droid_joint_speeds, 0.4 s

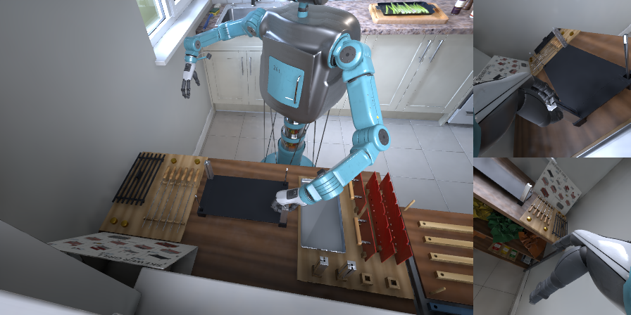R joints -21 66 27 121 75 -63 -8, 386 -403 218, 0 0 -100, 90 43 0, 96, tips 15 -12 123, 21 106 124, 4 106 125. L joints 32 45 -14 78 75 -74 -51, 513 374 132, 1 0 -100, -64 76 -1, 19, tips 15 -30 124, 24 -64 125, 7 -64 125. Torso joints 349. Base. Camera 869 610 921, -37 -53 -76, -76 65 -8

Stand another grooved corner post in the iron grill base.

[0.00, 0.00, 0.01, 0.00, 0.00, 0.00, 0.00, 0.00, 0.000, 0.000, 0.000, 0.000, 0.000, 0.000, 0.000, 0.000, 0.000, 0.00, 0.01, 0.00, 0.02, 0.00, -0.01, 0.02, 0.75, -0.006, 0.053, 0.014, 0.003, -0.029, 0.008, 0.001, -0.031, 0.009, 0.000, 0.000, 0.000, 0.000]
